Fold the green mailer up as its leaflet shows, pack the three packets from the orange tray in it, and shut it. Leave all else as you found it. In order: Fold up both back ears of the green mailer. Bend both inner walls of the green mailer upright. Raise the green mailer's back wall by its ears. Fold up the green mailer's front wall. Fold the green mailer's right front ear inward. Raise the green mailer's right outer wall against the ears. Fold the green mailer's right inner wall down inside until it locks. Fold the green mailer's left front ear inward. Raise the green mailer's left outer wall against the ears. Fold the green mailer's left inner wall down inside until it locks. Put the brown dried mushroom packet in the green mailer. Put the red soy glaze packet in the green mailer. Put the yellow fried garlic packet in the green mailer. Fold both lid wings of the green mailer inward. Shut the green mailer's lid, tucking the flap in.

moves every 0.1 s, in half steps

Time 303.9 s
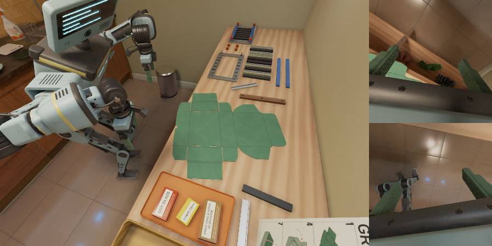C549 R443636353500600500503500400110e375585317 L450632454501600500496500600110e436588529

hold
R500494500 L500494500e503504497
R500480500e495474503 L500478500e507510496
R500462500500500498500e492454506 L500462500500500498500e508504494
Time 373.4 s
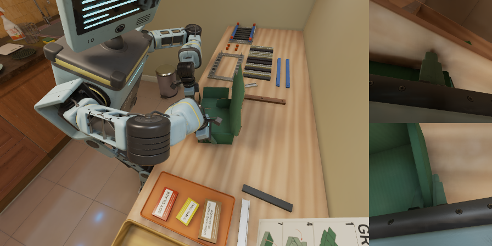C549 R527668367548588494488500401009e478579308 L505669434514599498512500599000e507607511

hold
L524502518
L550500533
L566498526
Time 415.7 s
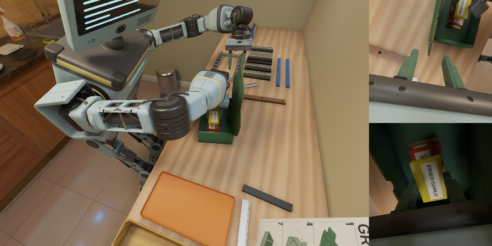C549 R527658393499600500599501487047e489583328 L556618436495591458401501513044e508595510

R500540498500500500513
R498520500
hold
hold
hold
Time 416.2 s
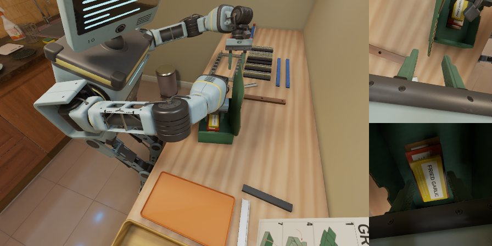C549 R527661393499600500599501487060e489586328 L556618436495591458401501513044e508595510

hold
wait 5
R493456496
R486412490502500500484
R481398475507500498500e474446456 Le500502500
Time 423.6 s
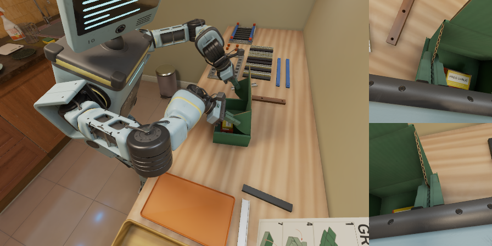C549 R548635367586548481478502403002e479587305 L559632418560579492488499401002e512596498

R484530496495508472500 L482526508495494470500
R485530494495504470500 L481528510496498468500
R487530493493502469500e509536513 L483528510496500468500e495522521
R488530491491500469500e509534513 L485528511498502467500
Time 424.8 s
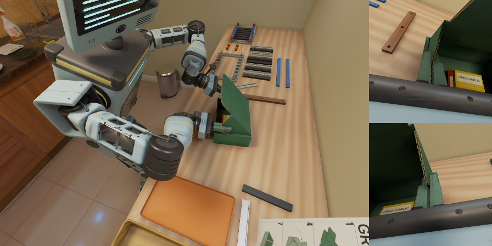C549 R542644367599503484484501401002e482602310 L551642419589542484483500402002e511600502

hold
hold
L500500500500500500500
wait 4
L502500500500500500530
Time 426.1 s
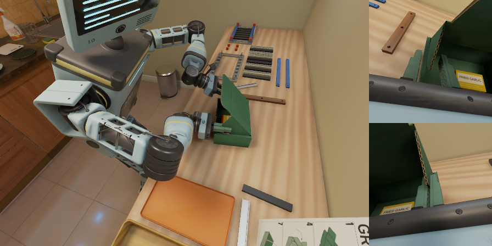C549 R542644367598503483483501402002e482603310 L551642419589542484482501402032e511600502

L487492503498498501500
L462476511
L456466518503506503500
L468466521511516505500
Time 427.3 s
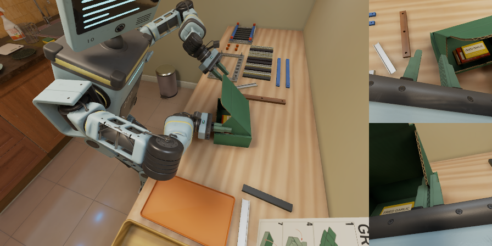C549 R542644367598503482482501402002e482603310 L546624430569566470442525422032e499580522

L530468495522526510500
L531468491524528512500
L531468491524528512500
L529468491524528512500
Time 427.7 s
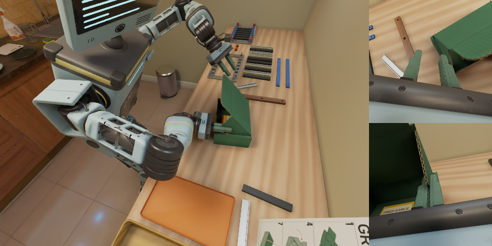C549 R542644367598503482482501402002e482603310 L552616428557576469426531440032e498574520

L525472483524528512526
L519478472524528512500
L510484453522528510500
L496492431522528510500e526476420
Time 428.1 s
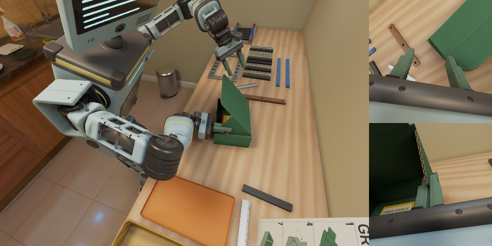C549 R542644367598503482482501402002e482603310 L555612421544586473413533463058e502569509

L488500417524526512500e526476403
L485500412524526512500e524482395
L485500412522528510500e521490392
L485502412522528510500e514492386
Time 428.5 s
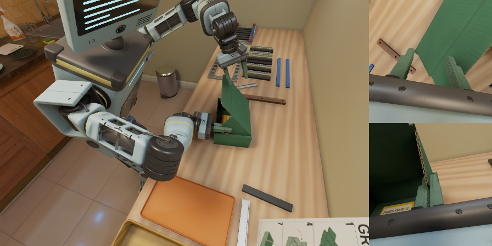C549 R542644367598503482482501402002e482603310 L552612402531593481405529487058e508565487

L485502412524526512500
L485500412524526512500
L478506414522528510500
L469512416522528510500
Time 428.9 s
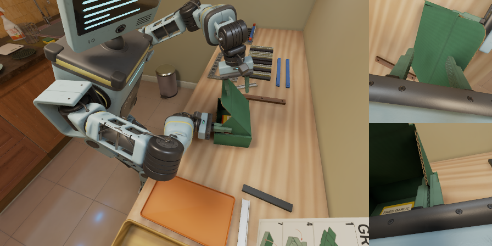C549 R542644367598503482482501402002e482603310 L548613383520598493403521511058e507566461

L473512436517520508500
L487506468507510504500
hold
L501500502
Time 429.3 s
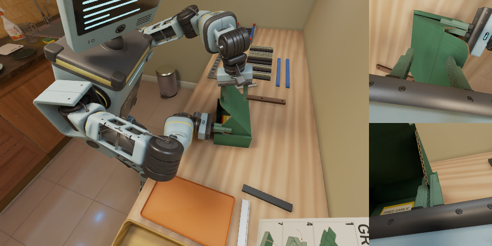C549 R542644367598503482482502402002e482603310 L545614377517599497403517519058e505568448

hold
L492508498
L480520497500498500500
L471532499
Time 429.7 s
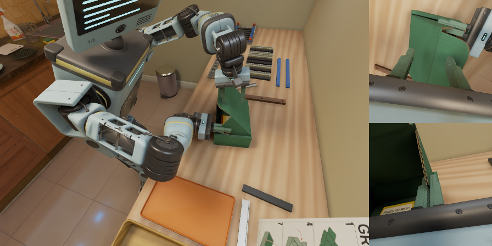C549 R542645367598503482482502402002e482603310 L542616377517598497403518518057e505568450

L473542502500498500500
L477548502
L481550502
L490550500500500502497
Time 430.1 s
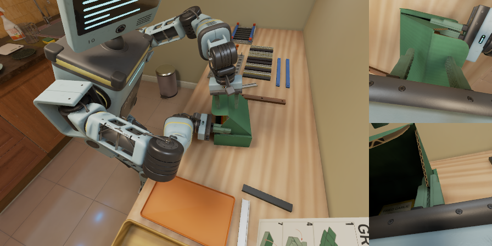C549 R542645367598503483483502401002e482603309 L538625377518598497403518518057e507570452

L502550499
L517548496500500500487
L530544495
L526536496
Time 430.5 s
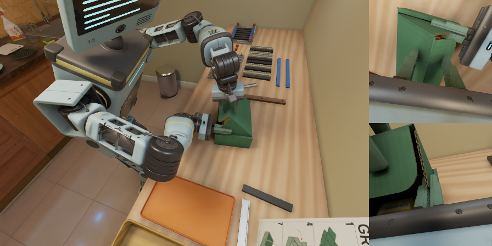C549 R542646366598505482481501402002e482603309 L542632376518598497403518518045e508574451

L517528498
hold
hold
hold
hold
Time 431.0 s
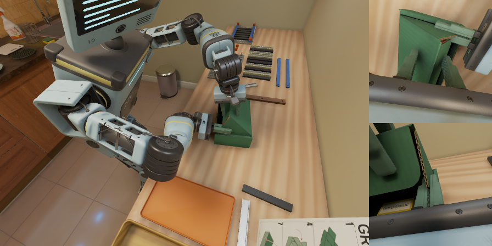C549 R542645366598506482482501402002e482603309 L543633376518598497403518518045e508576450

R500494500499500496524
hold
hold
L500508500
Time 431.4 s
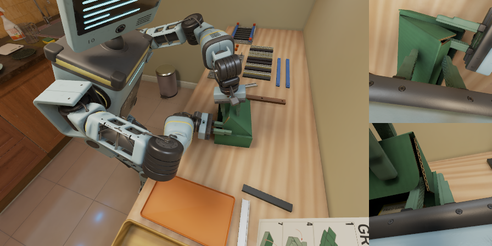C549 R542644366598504482482501402026e482603309 L543634376518598497403518518045e508576450

hold
hold
R485506502e497516497
R459508508e489540487
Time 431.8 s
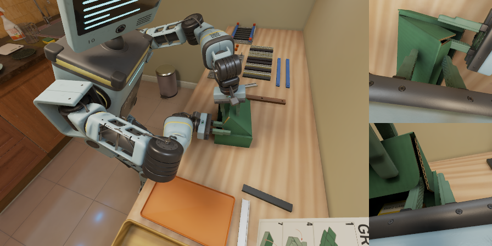C549 R540644367598503482482501402026e482604309 L543634376517598497403518518045e508576450

R440510510e482558483
R434512510e478564482
R447508481502504507534e469542468
R469502433505512520500e456500438
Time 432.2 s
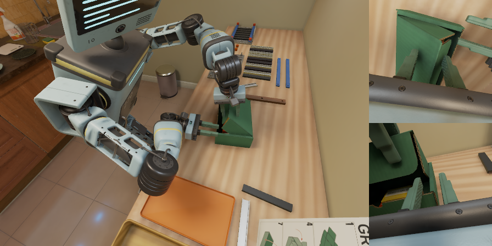C549 R528646365598508479479502402039e477615304 L543634376517598497403518518045e508576450

R495496402507516531500e443468420 L502508500499500494500
R521494400510516535500e442454426 L500516500497502481500
R534490412512512536540e445448439 L496522501496502474500
R536488422512508536540e447448448 L491528504495502472500
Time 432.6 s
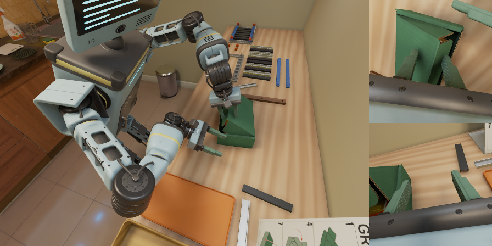C549 R532644344590534471469501405081e465606289 L542637376531595494407532519045e509575453

R534488428514504536536e449452456 L488530505495500470500
R533488434514502536500e455456464 L488530505495500470500e496480507
R525490450511500530500e468468478 L489532503495500472500
R512494478507500514500 L491532502494500474500
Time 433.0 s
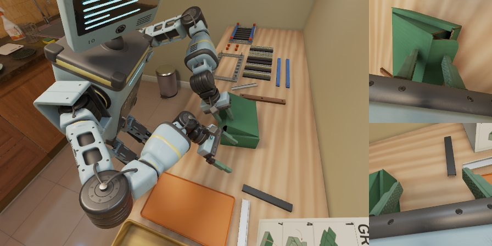C549 R539642332579556474467501406110e455597281 L540644377551585490416552517044e508571455

L494528501497500481500
hold
hold
R500500500 L500500500500500500500
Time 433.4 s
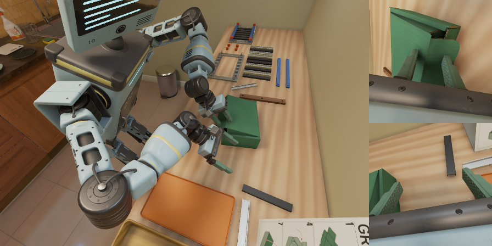C549 R539642332579556474467502406110e455597281 L539646377557582489420558516044e508572454

hold
hold
hold
R500502498 L500502500
L498502500498500501500
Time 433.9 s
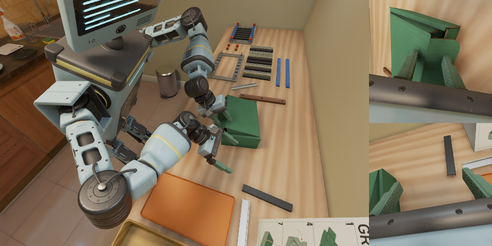C549 R539642332579556474467502406110e455597281 L539646377557582489420558516044e508572454

hold
L500502500500500500500
hold
L502500500502500500503
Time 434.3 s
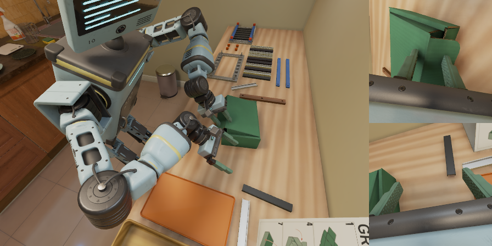C549 R539642332579556474467502406110e455597281 L539646377557582489420558516044e508572454

L511500499503500511500
R500500500 L521500497504500524500
L521502497504500532500
L515502498506500534506
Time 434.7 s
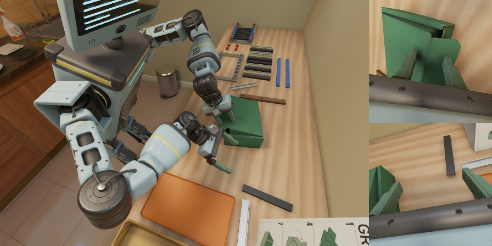C549 R539642332579556474467502406110e455597281 L542646376544589491412545517047e509575454

L504504499507500537500
L496506499507500537504
L492512500507500537500
L489518501505500536500
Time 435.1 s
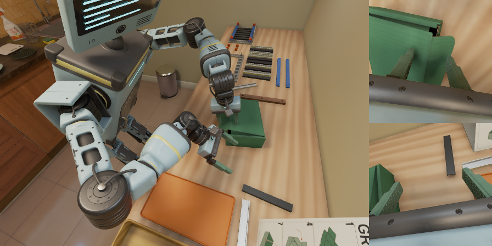C549 R539642332579556474467502406110e455597281 L542647376521598496404522519057e510582451

L491522502505500528500
L496524501504500516500
L498524500502500507500
L498524500
